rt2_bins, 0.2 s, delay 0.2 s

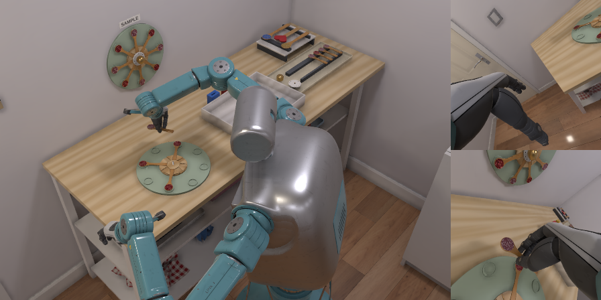R 603 -276 915, 1 1 -100, 3 -100 -1, 6, tips 16 36 125, 24 56 126, 7 56 126. L 456 304 972, 0 0 -100, -97 26 0, 96, tips 15 12 123, 21 -106 124, 4 -106 125. Base. Camera -105 976 2120, 25 -69 -68, -95 -32 -2

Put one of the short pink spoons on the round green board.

0 126 137 106 128 126 93 255 128 128 128 128 128 128 128 128 128 128 128 128 128 128 128 0 128 128 128 128 128 128 128 128 128 128 128 128
